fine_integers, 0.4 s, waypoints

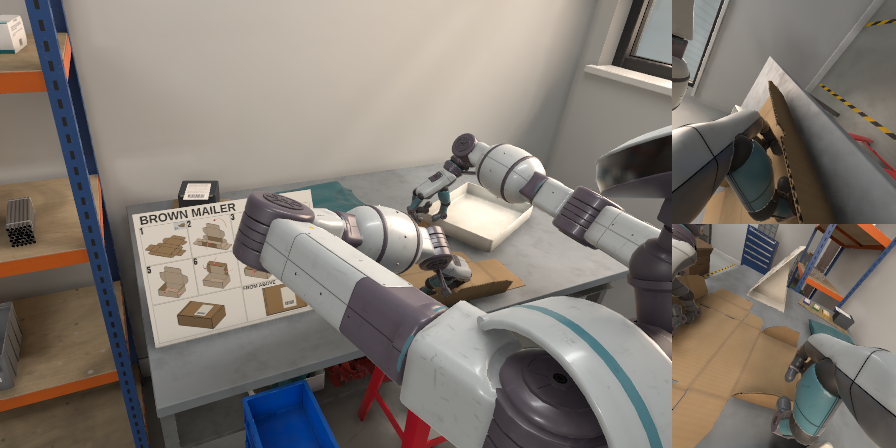R 944 -247 72, -7 1 -100, 19 98 0, 14, tips 25 34 133, 26 83 135, 9 54 93. L 701 -152 4, 40 1 -92, -6 100 -2, 23, tips 23 -28 132, 25 -88 134, 9 -54 92. Base. Camera -126 542 800, 79 -35 -51, -38 -92 6
94366,-24725,7185,-2891,-30586,-106,1433,2451,3384,13316,2561,8292,13496,853,5423,9250,70105,-15222,425,-921,27262,-56,2299,2339,-2761,13248,2515,-8784,13369,892,-5415,9238,0,0,0

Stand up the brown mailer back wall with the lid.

94648,-24848,6786,-2887,-30566,-122,1393,2450,3380,13314,2562,8346,13524,853,5424,9262,70016,-15165,-1177,-817,27269,166,2717,2539,-2560,13548,2411,-9297,13829,894,-5417,9251,9,-5,-2
